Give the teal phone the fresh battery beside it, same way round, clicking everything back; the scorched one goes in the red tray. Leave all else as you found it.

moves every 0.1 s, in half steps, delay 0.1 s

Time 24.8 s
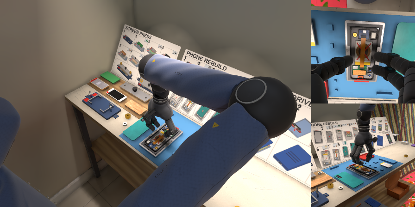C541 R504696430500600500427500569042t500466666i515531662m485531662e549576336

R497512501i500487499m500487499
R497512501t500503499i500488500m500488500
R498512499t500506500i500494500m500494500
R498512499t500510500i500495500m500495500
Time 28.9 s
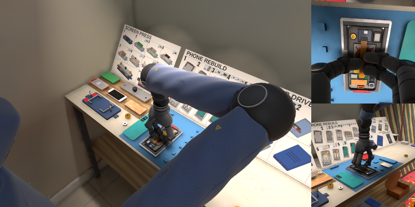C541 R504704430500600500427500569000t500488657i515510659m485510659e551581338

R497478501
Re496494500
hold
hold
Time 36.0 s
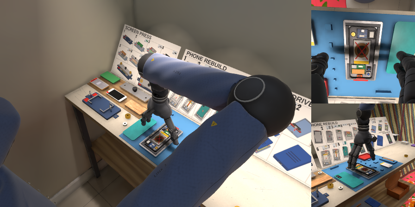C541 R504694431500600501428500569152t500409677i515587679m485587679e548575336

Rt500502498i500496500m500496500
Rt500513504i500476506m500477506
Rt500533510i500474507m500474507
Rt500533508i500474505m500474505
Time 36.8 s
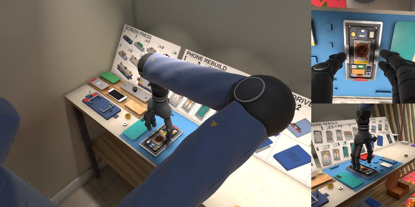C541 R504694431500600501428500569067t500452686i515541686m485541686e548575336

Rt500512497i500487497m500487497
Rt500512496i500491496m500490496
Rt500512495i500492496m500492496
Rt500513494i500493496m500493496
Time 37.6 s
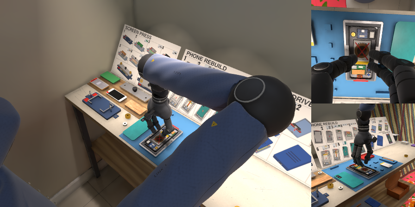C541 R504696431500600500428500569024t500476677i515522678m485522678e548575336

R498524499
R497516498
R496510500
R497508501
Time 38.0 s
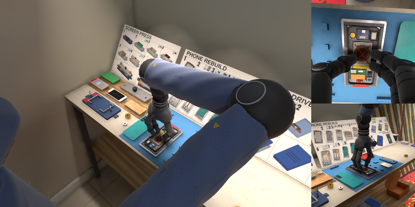C541 R504701431500600500427500569028t500474676i515524678m485525678e550579338

R497506501
R498504499
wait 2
Rt500499501
hold
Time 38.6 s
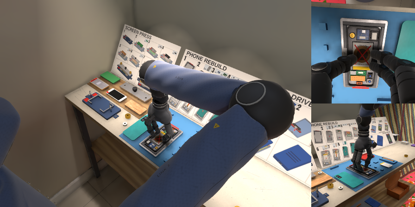C541 R504702431500600500427500569027t500475676i515525678m485525678e550580338

Rt500504501i500495500m500495500
hold
Rt500505500i500495500m500495500
Rt500506500i500500499m500499500
Rt500505498i500496499m500496499
Rt500513495i500490497m500490497
Rt500520491i500484494m500483494
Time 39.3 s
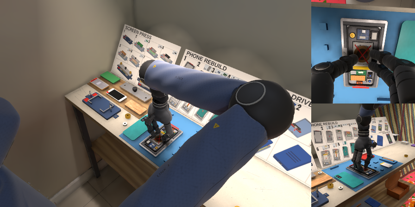C541 R504702431500600501427500569022t500478677i515523678m485523679e550580338

Rt500522490i500482493m500482493
R497498501
R497490501
R500476500
R506460499e493478486
R528460497
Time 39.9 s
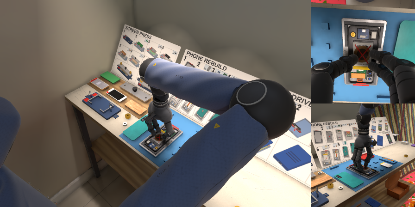C541 R504698431500600501427500569022t500478677i515523678m485523679e550579337

R560470496498502499500
R583484497
R591494495500502500500e521506468
R593498493500502500500e520506470
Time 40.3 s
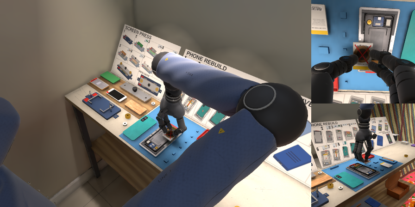C541 R519693430500600500428500569022t500478677i515523678m485523679e551576331

R591496495501504498500e517510473
R591496495e517512478
R593498493499502497500e515510481
R591498495e513510487
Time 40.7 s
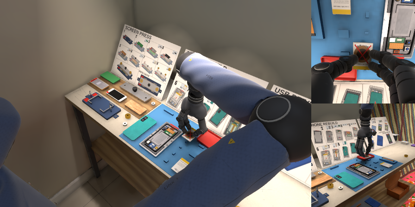C541 R540693428499600500429499571022t500478677i515523678m485523679e556577324

R589500495501502498500e514514490
R574506496501504498500e512514493
R552516498
R526516500
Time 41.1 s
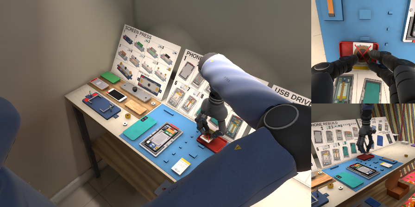C541 R558695427499600500431499572022t500478677i515523678m485523679e558579320

R507508500
hold
hold
hold
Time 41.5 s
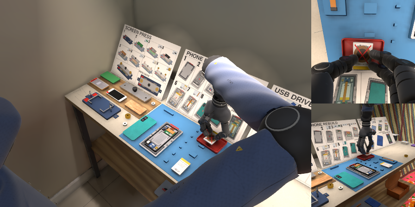C541 R561697427500600501431500572022t500478677i515523678m485523679e559581320

R497510501498498499500
R497522501
R497524501500498500500
R498518499
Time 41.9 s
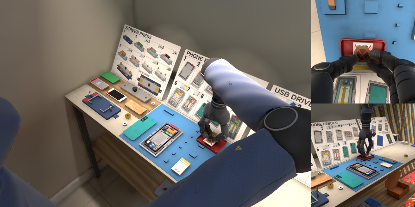C541 R561700427500600500430500571022t500478677i515523678m485523679e560582322

R497514498
R496510500
R497506501
R497506501
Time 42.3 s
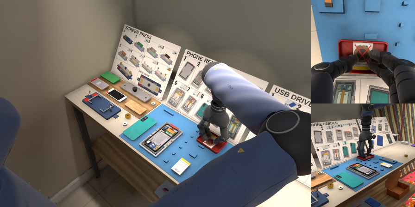C541 R561704427500600500430500571022t500478677i515523678m485523679e561585322

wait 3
Rt500520491i500484494m500484494
Rt500510496i500492497m500492497
Rt500499499i500501499m500501499
Rt500494500i500505500m500504500
Rt500494500m500505500
Rt500493501m500505501
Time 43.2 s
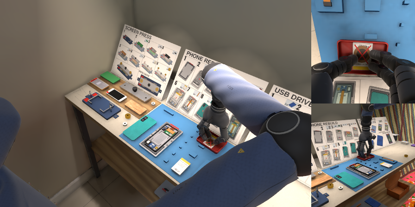C541 R561704427500600500430500571024t500477676i515523677m485523678e561585322

Rt500494500m500503500
Rt500495501m500501500
hold
Rm500499500
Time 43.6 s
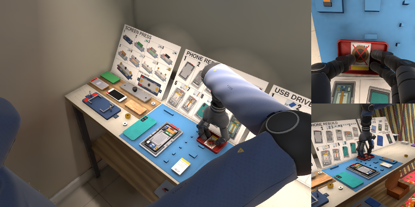C541 R561705427500600500430500571034t500470676i515527678m485527678e561585322

Rt500499501
hold
hold
R498492499t500501500
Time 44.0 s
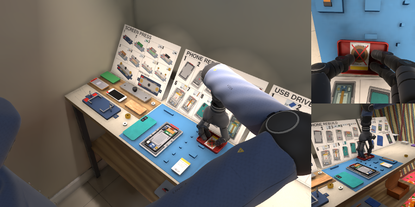C541 R561704427500600500430500571034t500470677i515527678m485527678e561585322

R498482499
R495464497e492482495
R487452491t500502500
R464456472
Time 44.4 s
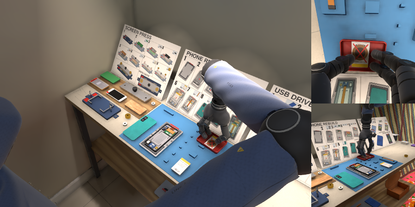C541 R560699426500600500430500571034t500470677i515527678m485527678e560583321

R442470450
R430484438500498500500e507488452
R427492436e506488454
R422496436e507494457
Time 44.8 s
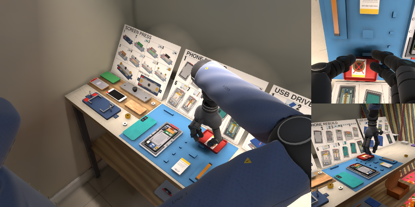C541 R548694415501600501429500570032t500472677i515527678m485527678e560578312

R422498436e508498458
R425500435499498502500e507498459
R426502438e507500467
R443510451e510506478
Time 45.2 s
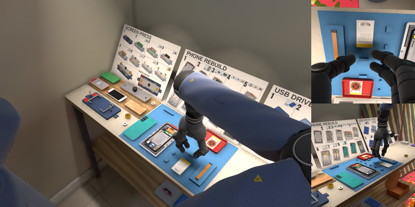C541 R532695401501600501428500570032t500472677i515527678m485527678e561576302

R463516469e509510489
R481512485
R492502495
hold
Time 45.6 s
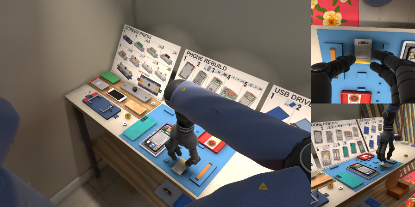C541 R525697395501600501428500570032t500472677i515527678m485527678e562576299

hold
R494506498499498502500t500501500
R492516497t500505498i500497499m500497499
R492520497500498500500t500502500i500498500m500498500
R494518498t500506498i500496499m500496499
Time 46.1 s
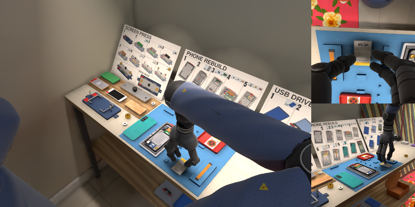C541 R524699395500600500428500569031t500473677i515527678m485526678e563577299

R496512500t500509497i500493498m500493498
R497506501t500499500i500500501m500500501
R497504501i500502501m500502501
R496506500
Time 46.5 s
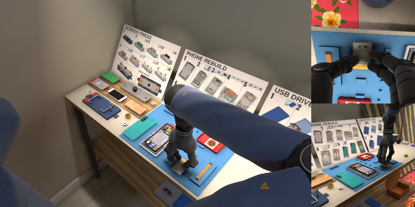C541 R524703395500600500427500569018t500480674i515521677m485521677e564579300

Rt500497501
hold
hold
R498500499
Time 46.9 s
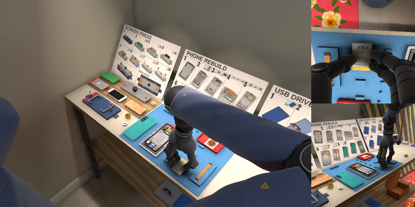C541 R524704395500600500427500569027t500475676i515525678m485524678e564580301

R498502499t500499501
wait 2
Rt500504500i500495500m500495500
hold
Rt500505500i500495500m500495500
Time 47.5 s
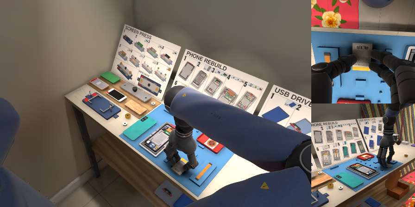C541 R524704394500600500427500569026t500475676i515524678m485524678e564580301

Rt500500501i500495500m500494500
Rt500500499i500499500m500494500
Rt500505499i500497499m500496499
Rt500513495i500491496m500491496
Rt500521492i500485494m500485494
R498498499t500523490i500483493m500483493
R497490501
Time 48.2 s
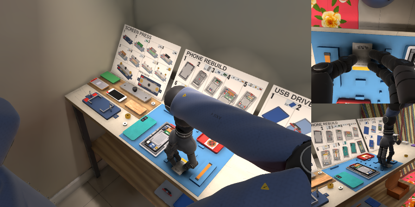C541 R524703395500600500427500569022t500476677i515521678m485521679e564580300

R495474504
R492454509e483474496
R480452530
R462466563
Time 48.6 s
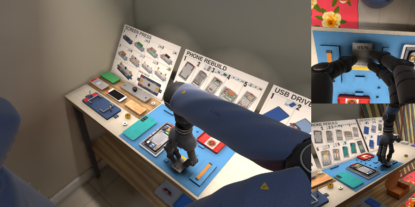C541 R523698395500600500427500569022t500476677i515521678m485521679e562577300

R451484587
R446496594e466494597
R446500591e463496595
R444498590e465502592
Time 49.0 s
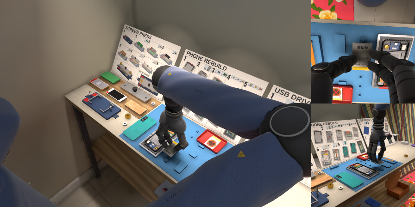C541 R514694412500600499427500569022t500476677i515521678m485521679e555574318

R452504578
R465518554
R480518530
R491508511
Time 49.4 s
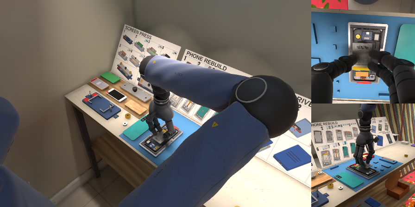C541 R504696429500600499427501569022t500476677i515521678m485521679e548575335

hold
hold
hold
R497506501
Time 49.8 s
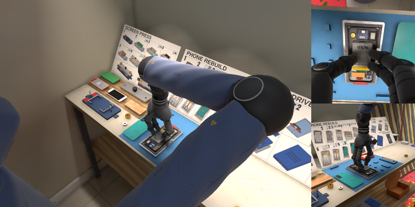C541 R503698431500600500427500569022t500476677i515521678m485521679e548576337

R497514501500498500500
R496516500
R496512500
R497510501
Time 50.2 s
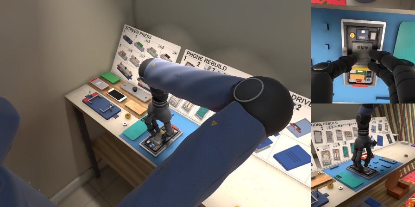C541 R503700431500600500427500568022t500476677i515521678m485521679e549578338

R498508499
R498506499
hold
hold
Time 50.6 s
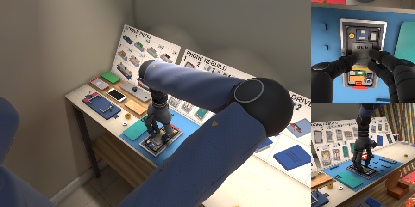C541 R503702431500600500427500568022t500477677i515522678m485522678e549578338

Rt500521492i500484494m500484494
R498504499t500512496i500492497m500492497
Rt500501499i500500499m500500499
Rt500498500i500503500m500503500
Rt500497500i500503500m500503500
Rt500496500i500503500m500503500
Ri500503500m500504500
Rt500496501
hold
R497500501t500498501i500501501m500501501
R497492501t500503500i500497500m500498500e496494500
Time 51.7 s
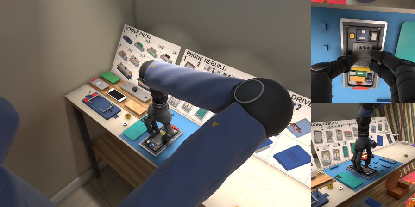C541 R503702431500600500427500568027t500475676i515524678m485524677e549579338

R498484499t500507498i500494499m500494499
R502468494t500499500i500501500m500500501
R513458484t500497501m500502501
R534466462i500504501m500503501
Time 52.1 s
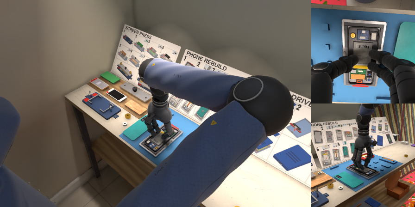C541 R504699430500600500427500568020t500479675i515521677m485521677e549576337

R556482443e528494430
R567490434e532498421
R568494432498502499500e534504422
R568498432e531506422
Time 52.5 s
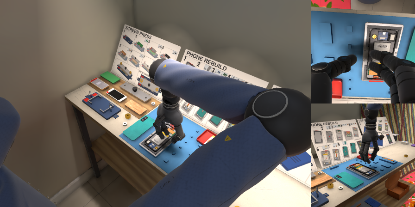C541 R515694419500600501427499568027t500474677i515525678m485524678e554574322

R568498432e529508421
R565496432e528510420
R566498431e525510421
R566498431e520512420
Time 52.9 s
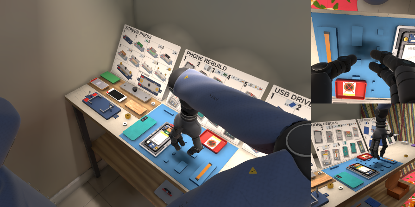C541 R530694404500600500427499569027t500474677i515525678m485524678e560575303

R563500436e517512425
R549506450
R533510467
R515506484
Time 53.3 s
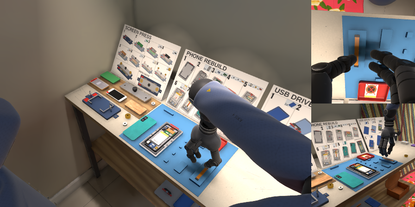C541 R545695389499600500427499568027t500474677i515525678m485524678e565579285

hold
hold
hold
Rt500499500m500501500
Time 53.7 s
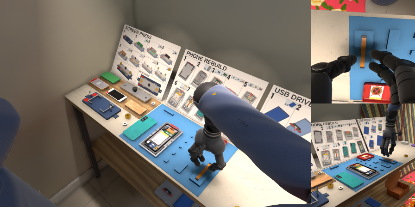C541 R546696388500600500427500569027t500474677i515525678m485524678e565579285

Rt500490504i500509503m500510503
Rt500469507i500529506m500530506
Rt500451504i500552503m500549503
Rt500447497i500553497m500550498
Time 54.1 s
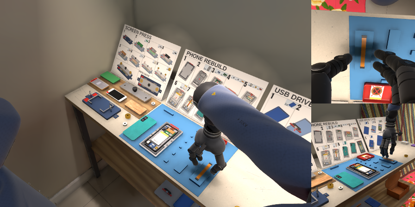C541 R546696388500600500427500569064t500455682i515542683m485542683e565579285

Rt500465494i500538494m500538494
Rt500479494i500520495m500522495
Rt500490497m500510497
Rt500494498i500503499
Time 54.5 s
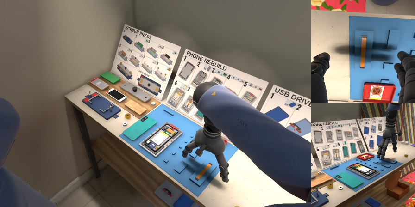C541 R546696388500600500427500569152t500410677i515589679m485588679e565579285

Rt500504499i500500498m500500498
Rt500505501i500491502m500491502
Rt500528509i500474507m500474507
Rt500533508i500474506m500474506
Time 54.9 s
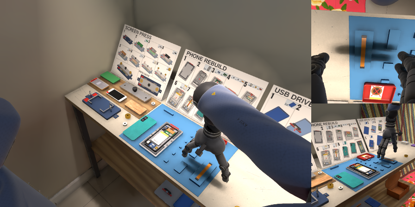C541 R546696388500600500427500569151t500412677i515586679m485585679e565579285

Rt500534508i500473505m500474505
Rt500527503i500473502m500473502
Rt500521500i500473500m500473500
Rt500515499i500474499m500474499
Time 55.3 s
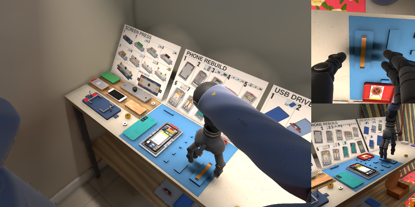C541 R546696388500600500427500569070t500454687i515547685m485547685e565579285

Rt500512498i500476497m500476497
Rt500513496i500481496m500481496
Rt500513495i500487496m500487496
Rt500513494i500491495m500491495
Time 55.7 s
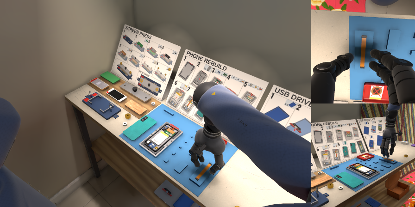C541 R546696388500600500427500569032t500469683i515523682m485523682e565579285

Rt500511494i500495497m500495497
Rt500493495i500514496m500515496
R498504499t500485489i500517482m500517482
R498508499t500486483
